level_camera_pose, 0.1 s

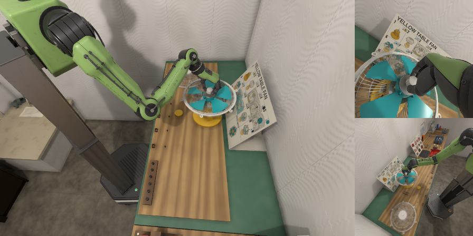R 123 658 682, 1 100 -2, 99 -1 -13, 24, tips 16 26 124, 21 65 125, 4 65 126, -12 59 122. Base. Camera 887, -5 79 61, 100 7 0
R531664421501600498599499487024t500500500i500500500m500500500r500500500 B500500500

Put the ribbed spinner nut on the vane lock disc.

R531665421501600498599498487010t500511498i500494499m500494498
